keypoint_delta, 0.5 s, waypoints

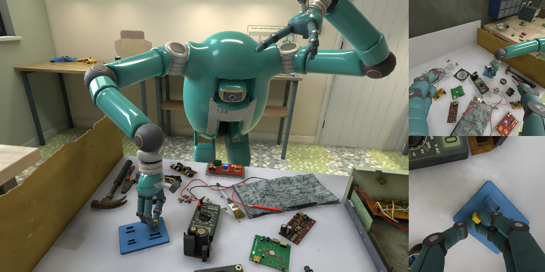R -130 494 531, 0 99 -13, -39 -12 -91, 2, tips 0 -11 145, 12 11 146, -12 5 146. L 209 57 685, -59 56 -57, -68 3 73, 126, tips 0 75 145, 12 -74 147, -12 -74 147. Base. Camera 525, 1 41 91, 100 -2 0

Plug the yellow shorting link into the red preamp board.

R500485501499499495502500503t500518491i500484493m500490494 L500500500500499500500500500 B499500500
